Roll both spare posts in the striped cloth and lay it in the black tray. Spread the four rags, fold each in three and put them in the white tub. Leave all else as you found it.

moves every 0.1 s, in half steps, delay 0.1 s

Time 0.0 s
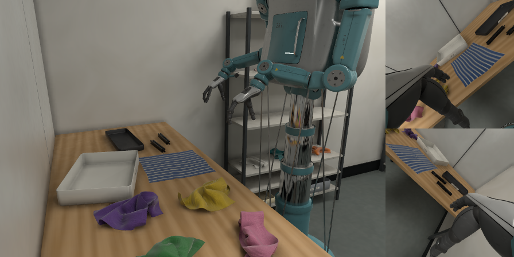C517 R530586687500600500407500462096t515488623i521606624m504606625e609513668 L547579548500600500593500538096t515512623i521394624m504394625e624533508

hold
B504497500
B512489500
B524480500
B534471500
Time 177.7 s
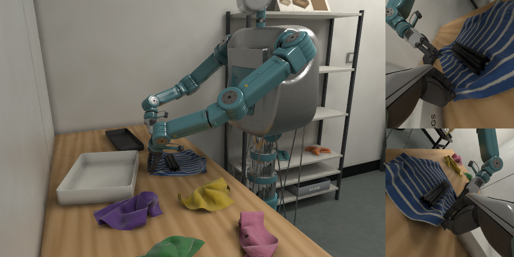C517 R449621577485599494528498404000t517543622i523555625m503553624e493558653 L453629534478597497527503404000t515456622i521444624m505446623e531554503

L506486502498500502500i499515494
R502498500 L508482502t503485494i499513495
R504498500 L508482502498498502500t502492497i499508497m500501500
R504498502498500502500 L508482504t501495498i499506498m500500501
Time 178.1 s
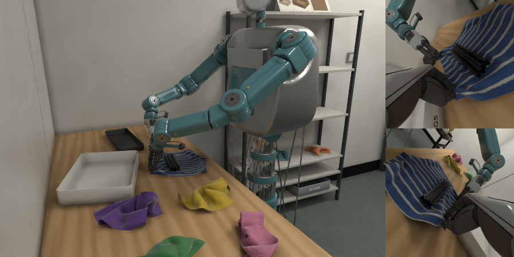C517 R449620577484599494528498404000t517543622i523555625m503553624e493558654 L454626534477597496527502404000t515456622i522444625m505446623e534555499

R504498502 L510482503500498502500
R504498502500500502500 L512482501500498502500m500501500
R506498502500500502500 L514482503498498502500
R506496502498500504500 L516482503496500502500e512496469
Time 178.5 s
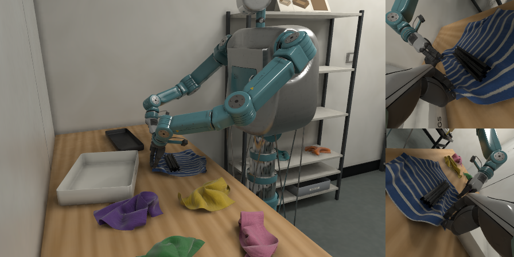C517 R450620577483598493528498404000t517543622i523555625m503553624e493558655 L456623535476597495528502404000t514457622i521444625m504445625e537556493

R508494504498500506500 L518482503496500504500
R510492501498500506500 L518482505496498506500
R514490503496500506500 L522482507496498506500
R516490505496500508500 L524482507496498506500
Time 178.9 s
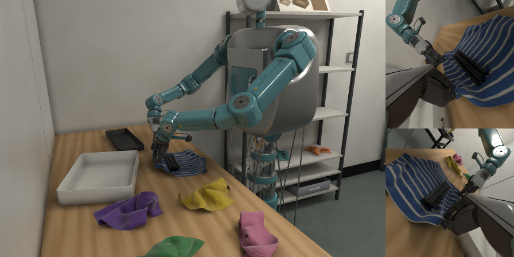C517 R451619577479598492528498404000t517543622i523555625m503553624e495558658 L460619535473596492529500404000t514457622i521444625m504446624e540556487

R518490507496500508500 L526482507496498506500
R520490507496500508500 L526486509496498506500
R520492505496500508500 L528492509496498506500
R520498507496500508500 L528498507494500506500
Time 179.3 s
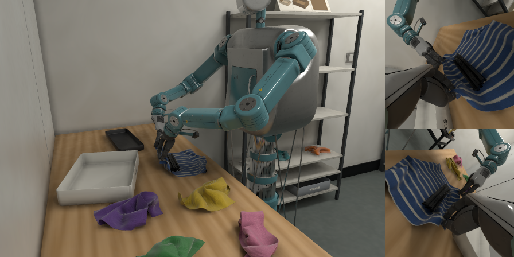C517 R455616578474596489528497404000t517543622i523555625m503553624e498557663 L465615537469594488531499405000t514457622i521444625m504446624e544557482

R522502507497498510500 L526500507494500506500
R526504507495500510500 L526504507496500508500
R526504507495500510500 L528506509496500508500
R526506509495500512500 L528506509496500508500
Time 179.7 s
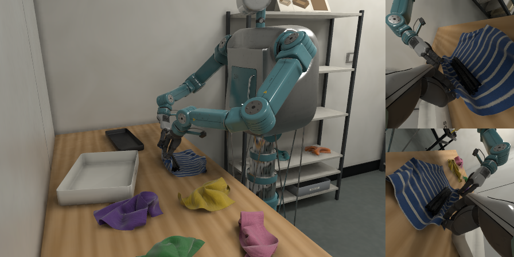C517 R459616579467594487528496404000t517543622i524555625m503552623e501557668 L470615538464592485532497405000t514457622i521444625m504446624e549559479

R526508509497500512500 L526506509496500508500
R526508509497500510500 L524508507496500508500
R522508507496500508500 L522510507496500508500
R522510507496500508500 L522510507498500506500
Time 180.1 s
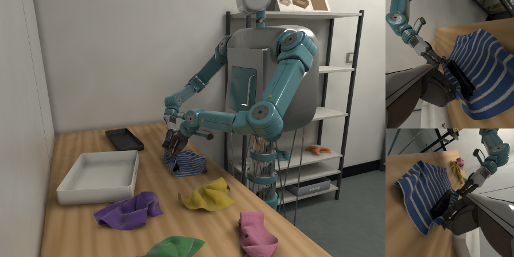C517 R464617581460590484529496404000t517544622i524555625m503552623e506557673 L475616539459590483532497405000t514457622i521444625m504446624e555562478

R520510505496500506500m501495498 L520510505498500506500
R520510505496500504500 L518512505
R518512505498500504500 L518514505498500504500
R516514507498498506500t501519491 L516514505498500504500
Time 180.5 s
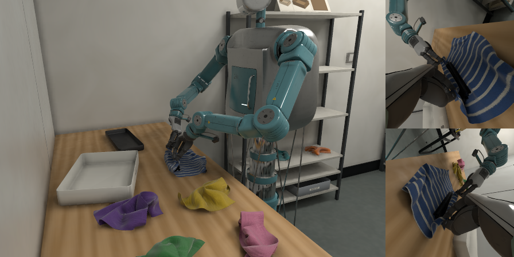C517 R469619582455588482529494404000t517544622i524555625m504552624e510558675 L480618541455587482532497405000t514457622i521444625m504446624e559565478

R514514505 L516514505498500504500
R514514505498500504500 L514514505
R512514503 L512514503498500502500
R512512503498500504500 L510512503498500504500
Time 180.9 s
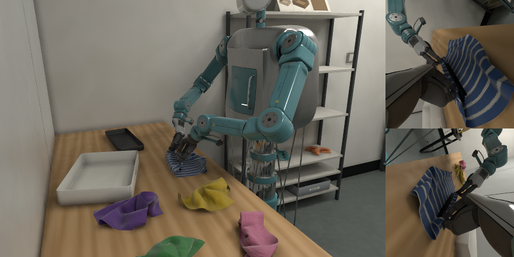C517 R472622583453586480529494405000t517544622i524555625m504552624e513559677 L483621542452586481532497405000t514457622i521444625m504446624e563567479

L506508502
hold
hold
L500500500
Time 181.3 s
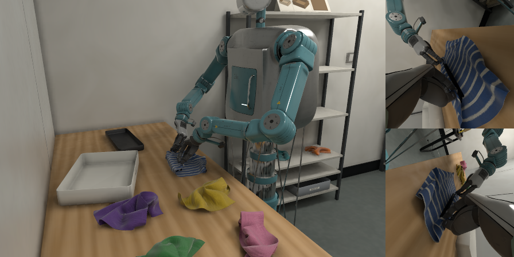C517 R473624583451585480529494405000t517544622i524555625m504552624e515559677 L485623542451585480532496405000t514457622i521444625m504446624e565568479

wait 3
R500502502t501517493i496486494m501496498 Lt502497500i499504499m500500499
R502502502t500507497i497493497m500500499 L502502500t501498500m500499500
R502502504t499496501i498500499m500505501 L504502500t501500500i500502499
R502500502t500491502i500503500m500507501 L504502500t501505501i500499500m500497501
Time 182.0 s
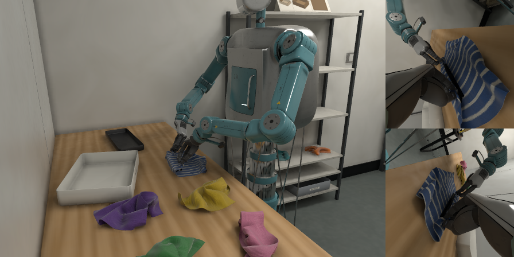C517 R473624584451585480530494405000t515544622i521556625m504552624e515559677 L485623542451585480532496405000t514457623i521444625m504445624e565568479

R502502502t500487503i500505501m500509502 L504502498t501509502i500495501m500495501
R502502502i500505501 L504502498i500496501
R502502504i500505501m500505501 Lt500508501i500494500m500494500
R502500504t500498500i500502500m500501500 L504500500t500503500i500498500m500498500
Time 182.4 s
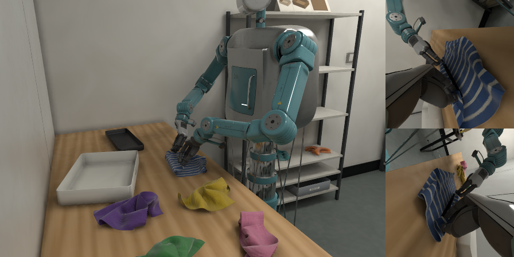C517 R474624584451585480530494405010t515534624i521559625m504560625e515559678 L485623542451585480532496405006t515463624i521442625m504442625e565568479

R504500504t500497500i500504500m500503500 L504502500t500505500i500495500m500495500
R504502502t500499500i500501500m500501500 L504502500t500502500i500498500m500498500
R502502502t500496500i500504500m500504500 L504502500t500506500i500495500m500495500
R500502502t500499500i500501500m500501500 L504500500t500502500i500498500m500498500
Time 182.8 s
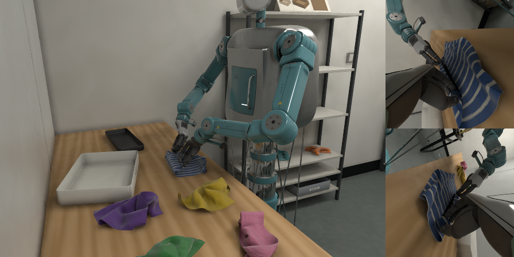C517 R475624585451585480530494405019t515530625i521564626m504564626e516559678 L486624542451585480532496405018t515469624i521437625m504436625e566568479

R502502504t500495500i500505500m500505500 L504500500t500506500i500495500m500495500
R504502504 L506500500t500504500
R512496505502502496500 L514498501502498496500
R522490505501504490500t500499500i500500499m500501500 L524494503506496492500i500498500
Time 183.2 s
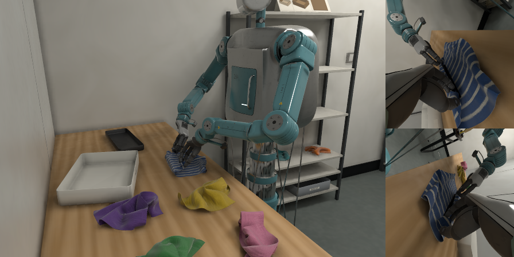C517 R475625585451585480530494405025t515527625i521567626m504567626e516558679 L487624542451585480532496405026t515473624i521433625m504433625e567569478

R526486505501508486500t500499500i500501500m500501500 L528490501509492489500
R526484505501512484500i500501500 L528488497511488487500t500501500m500499500
R524480503501518480500t500499500i500502500m500501500 L526484495513482485500i500499500
R522480503501524478500t500498500m500501500 L524482491515478483500t500502500i500499500m500498500
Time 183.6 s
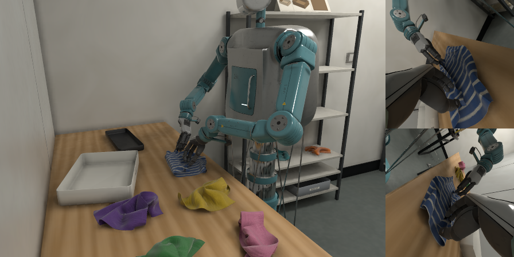C517 R480622587458589483524493403030t515524625i521569626m504570626e519558681 L493622542458589483537499407030t515476624i521430625m504430625e570569477

R520478501501526478500i500501500m500501500 L521480487515474483500i500499500m500499500
R518476501501526476500i500501500m500502500 L521478485515474483500i500498500m500499500
R514476499501524478500t500499500i500502500 L517476485515476485500m500499500
R510478497499524480500t500499500 L513476483515476485500t501501500
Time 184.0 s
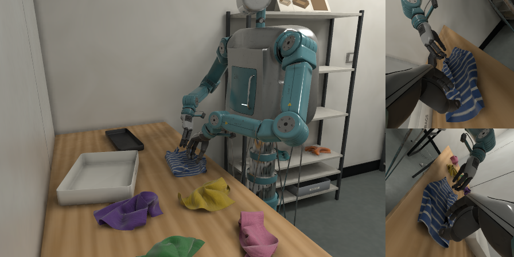C517 R485618587471595490505491401033t515523625i521570625m504571626e523560681 L498618540472595487553504415033t515477624i521429625m504429625e575569475

R508480498499520482500 L509478483513478485500m500499500
R504482498499516484500 L507482484511482487500
R500488498501510490500 L505488490t500501500
hold
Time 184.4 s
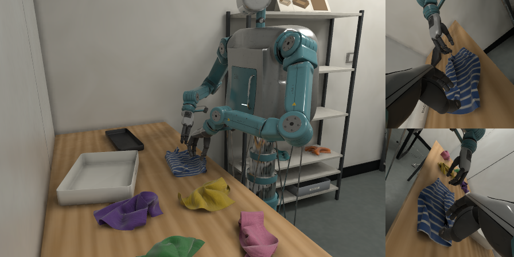C517 R487614587481598493490491401035t515522625i521572625m504572626e525562680 L501614537482598492564506424035t515478624i521428625m504428625e577568473

L500500500500500500500
hold
hold
R500502494500494500500 L496500508500506500500
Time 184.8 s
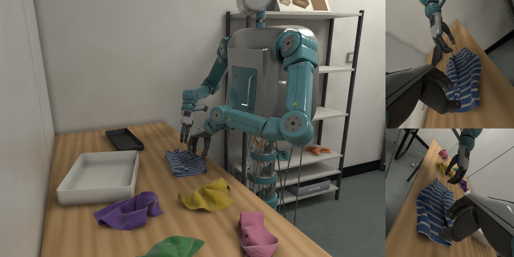C517 R487613587484599494487492401035t515522625i521572625m504572626e525562679 L501613536484598493567506426036t515479624i521428625m504428625e578568473

R497502488502486500500 L491500518498514500500e472492499
R497502484502482502500 L487502523498518498500e464490502
R495502484502480502500 L487502523496520498500
R497504482504478502500 L487502523496522498500
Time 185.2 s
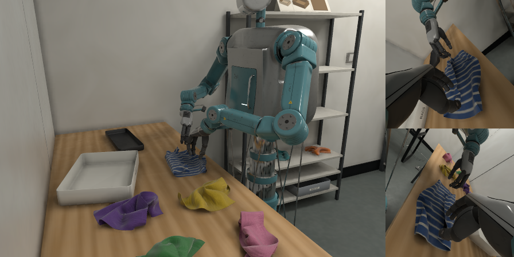C517 R487613585484598494495493400035t515522625i521572625m504572626e521562678 L500613539484598494561505421036t515479624i521428625m504428625e573567473

R497506482504476502500 L487504523496524498500
R495506482504476502500 L485506523496526498500
R495508482504476500500 L485508523496526498500
R495508484504474500500 L483508521496526498500
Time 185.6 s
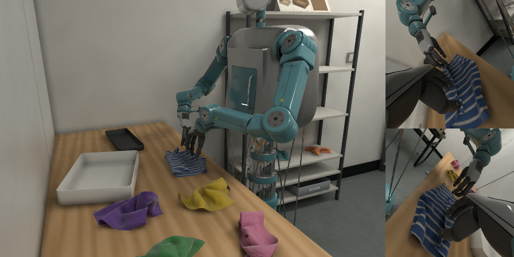C517 R486614581483598494512496401035t515522625i521572625m504572626e515562674 L497614544484598493546501411036t515479624i521428625m504428625e565565475

R493510484504472502500 L483510517496528498500
R491512486504472502500 L485510515496530498500
R491512486504472502500 L485510511496528498500
R491512488504474502500 L486512509496528498500
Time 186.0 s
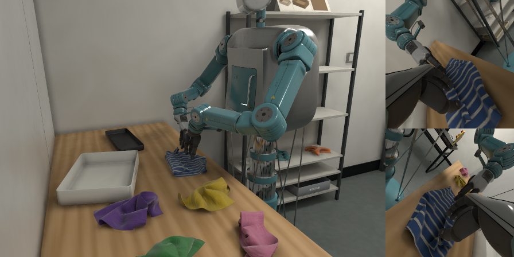C517 R484617578484598493533499406035t515522625i521572625m504572626e509562669 L493616548484598493525498403036t515479624i521428625m504428625e557563478

R489512491504478502500 L488512507496528498500
R490514493502486500500 L488514503498520498500
R490516493 L488516501498510498500
R490520495 L486518501
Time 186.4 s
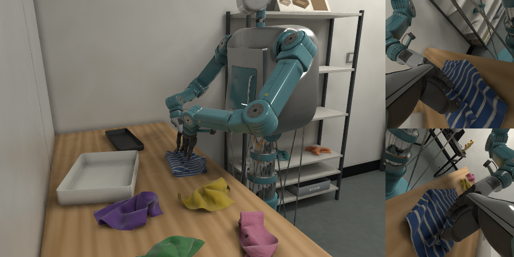C517 R482620576484599493546501411034t515522625i521572625m504570625e505563664 L490619548484598494509495400035t515479624i521428625m504429625e551561481

R492520492m500503500 L486520501
R492518492 L488520499500500500500m500497500
R492516492 L488520499
R494516494m500504500 L490518499
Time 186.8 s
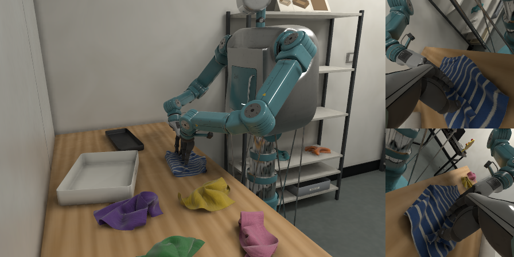C517 R480624575484599493546501411034t515522625i521572625m504570625e505564661 L488623548484599494507495400035t515479624i521428625m505430625e549561483

R496514494m500505500 L490518501m499496501
R498512494 L492516500
R498510492m499506500 L492514500
R498508492 L492508500
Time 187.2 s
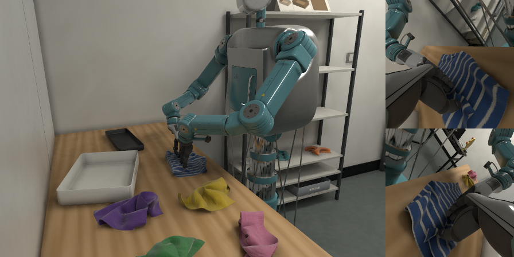C517 R478627575484599493546501411034t515522625i521572625m504570625e505565660 L486627547484599494507495400035t515479624i521428625m504428626e549562485

R498504494 L492504502
Rm500506501
hold
R502500494t501499500m500506501 L498500504m499496500
hold
Rt501499499m500506500
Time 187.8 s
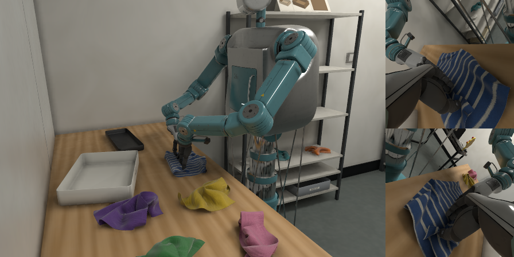C517 R478628575484599493546501411035t515522625i521572625m504571625e505565659 L485628546484598494507495400035t515479624i521428625m504429625e548562486

hold
R508498498 L502498506
R518494501t500499500m500506501 L513494509
R528490505i500499500m500504501 L523490513
R534486506502500498500t500504500i500497499m500499500 L529486515
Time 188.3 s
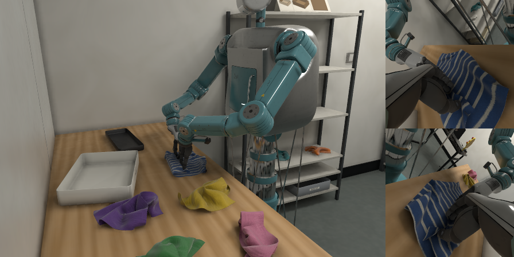C517 R478628575484599493546501411036t515521624i521572625m504572625e505565660 L486628547484599494507495400035t515479624i521428625m504429625e549562485

R536480506504498496500t500507499i500495499m500497499 L529484513502502496500m500495500
R534474506506496492500t500500501i500501500m500501500 L531478512503506490500
R534472506505494488500t500497501i500503501 L531474510503508488500
R534470506505496488500m500505501 L531472510503508486500
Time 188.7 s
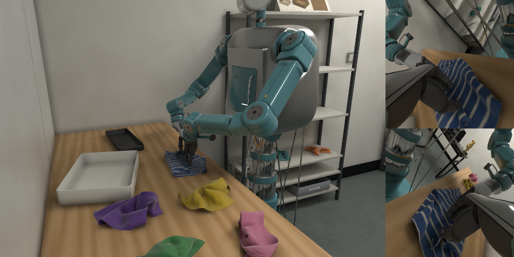C517 R485624577487599495547501412028t515525624i521569625m504569624e506564663 L493625549487599495505496400036t515479624i521428625m504427625e551562483

R536476506505496488500m500506501 L533476510503508486500i500499500
R536484506505496490500 L533484510503508488500
R538494508 L535492510502506492500
R539500510m499505500 L535498510
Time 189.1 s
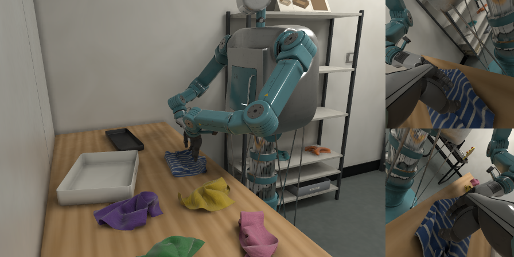C517 R492619579495600498550500414035t515521625i521572626m504571625e505563665 L500620550495600498498498400037t515479624i521427625m504426625e551561481

R537506510 L533504510
R532510508 L528506509
R524510507 L522506509m499498500
L510502505m499499500
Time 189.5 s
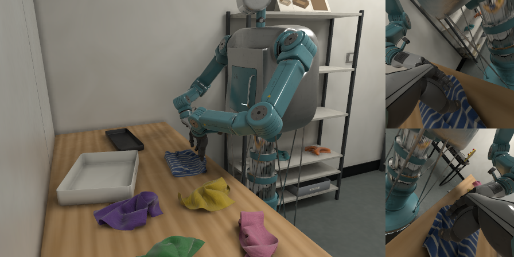C517 R499620581496600498550500414037t515521625i521572626m504574625e508563668 L506621552497600498496498400037t515479624i521427625m504426625e554563480

Rm500501500
hold
hold
R500504502500500498500m501500500 L498502498502498500500m500499500
R498510504 L498508492504498498500
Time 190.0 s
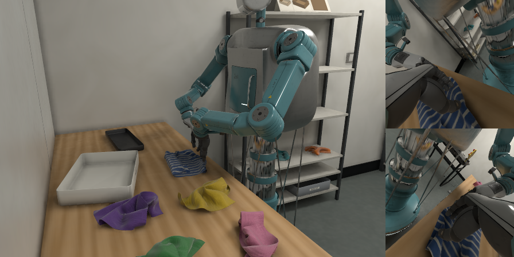C517 R501621581496600498551500414037t515521625i521572626m504574625e509563669 L508621552497600498496498400037t515479624i521427625m504426625e555563479

R496514506500502496500 L497512488504498498500
R496516506m500498500 L499514490504500498500m500501500
R496518504498500496500 L500516492504500498500m500502500
R498518502 L500518496504500498500
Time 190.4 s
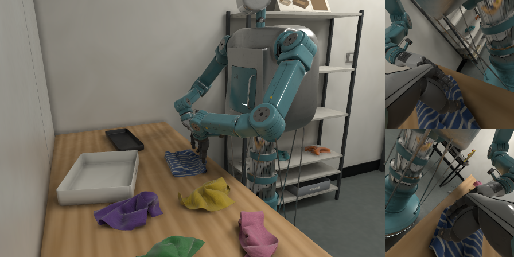C517 R500623583499600498550499413037t515521625i521572626m504574625e510563669 L507623551498600501497501400038t515479624i521427625m504425625e556563479

R500518502 L500518498
R500518502 L500516500
R500518500 L500516500
R500514500 L500514500
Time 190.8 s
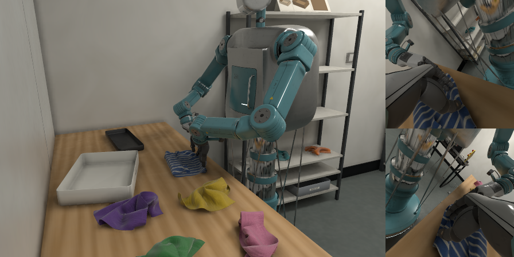C517 R500627583500600497550497414036t515521625i521572626m504573625e510564668 L507627550499600503497503400037t515479624i521427625m504427625e557564480

R500508502500504500500 L504508500500496500500
R502506506500508498500 L506504500500490500500
R504504508500510498500 L510504499500486500500t500501500
R504504508500510498500 L512504499502486498500
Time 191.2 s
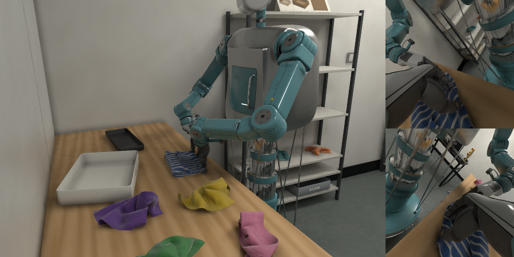C517 R500628583500600497549497413036t515521624i521572626m504573625e511564668 L508628550499600503498503400037t515479624i521427625m504427625e558565480

R506504508500512498500 L512504499502486498500
R506504508500512498500t502498500 L512504499500484498500t502501500
R507506510500512498500 L514504499500484500500t502501501
R507506510500512498500 L514504499502484500500t503501501
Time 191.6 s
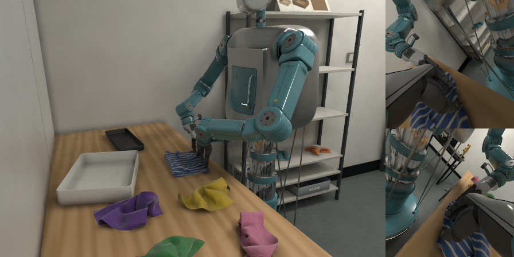C517 R501628584500600497541497409035t514522624i521572626m504573625e513563671 L510629550499600503510503401037t514479624i521427625m504427625e562566478

R507506510500512498500 L512504499502486498500
R506504508500510498500t503497501 L510506499500488498500e512502491
Lt504501500
hold
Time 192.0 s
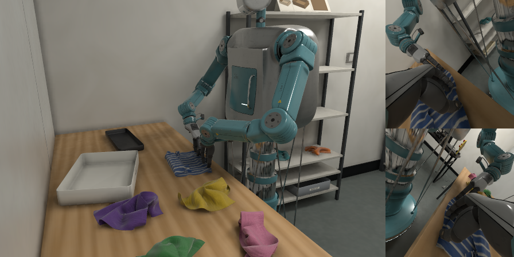C517 R502629585501600496534496406035t514522624i521572626m504573625e515563673 L512628550499600503520503402037t514479624i521427625m504427625e565567477

Rt503497501 Lt504502500
hold
Rt503497501
Lt503502501
Rt502502500i500498500m500499500 Lt501499500i500501500m500501500
Rt501506499i500495499m500497499 Lt501493499i500505499m500503499
Lt501487498i500509499m500505499
